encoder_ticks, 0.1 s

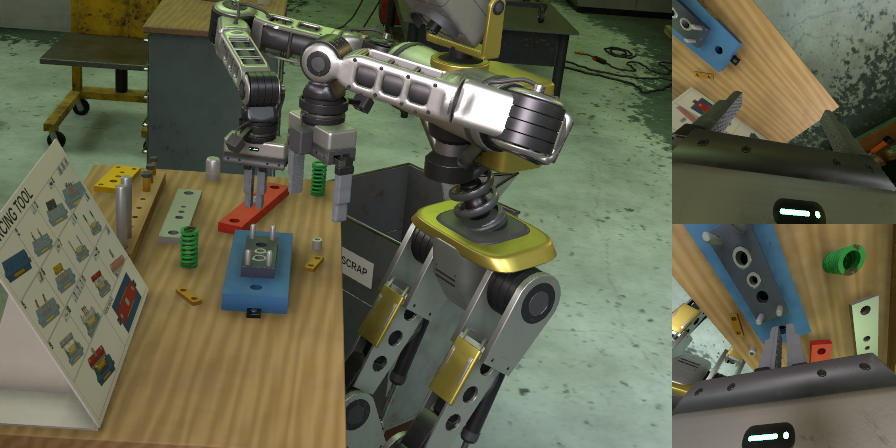R joints 102 47 -105 125 -87 81 30, 351 -155 118, 0 0 -100, 72 -69 0, 9. L joints 114 43 -97 96 -71 98 -127, 447 193 265, 0 0 -100, 0 100 0, 110. Torso joints 379. Base. Camera 1252 1407 833, -53 -76 -38, -84 54 7
3207,2582,857,3466,1059,2964,2389,9,3348,2535,949,3138,1238,3165,607,110,379,0,0,2048

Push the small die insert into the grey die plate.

3207,2581,857,3466,1058,2964,2390,9,3348,2536,949,3139,1237,3164,608,110,379,0,0,1994
